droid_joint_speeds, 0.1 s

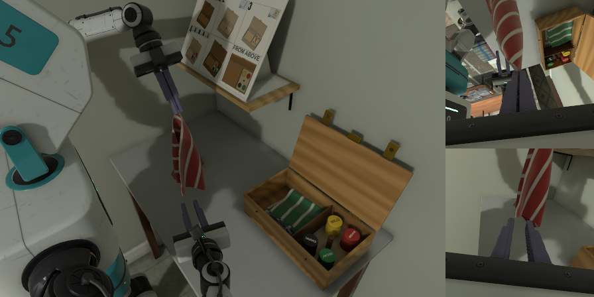R joints 52 72 -85 135 -25 6 -98, 346 -29 161, 28 93 -22, 96 -29 0, 23. L joints 137 48 -110 96 147 -76 126, 419 106 390, 0 -59 -81, 99 -14 10, 2. Torso joints 321. Base. Camera 143 -538 818, 41 65 -64, 82 -58 -5

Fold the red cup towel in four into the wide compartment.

[0.44, -0.26, -0.51, 0.02, -0.07, -0.37, 0.12, 0.82, 0.00, 0.00, 0.00, 0.01, 0.00, 0.00, 0.00, 1.00, 0.001, 0.000, 0.000, 0.00]
